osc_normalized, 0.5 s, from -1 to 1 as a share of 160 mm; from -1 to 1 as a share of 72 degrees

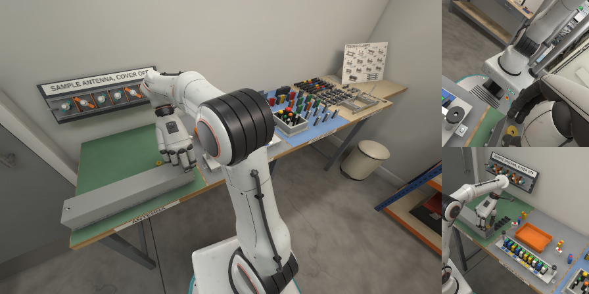R 460 129 109, -1 0 -100, -99 -13 1, 33, tips 22 40 176, 34 93 178, 9 94 178, -14 57 93, -31 55 84. Base. Camera 19 131 611, 67 -23 -71, -32 -95 0

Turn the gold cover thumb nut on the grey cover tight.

[-0.002, 0.011, -0.023, 0.000, -0.002, 0.616, 0.52, -0.008, -0.003, 0.001, 0.000, 0.000, 0.000, 0.000, 0.000, 0.000, 0.000, 0.000, 0.000, 0.000, 0.000, 0.000, 0.000, 0.000, 0.000]
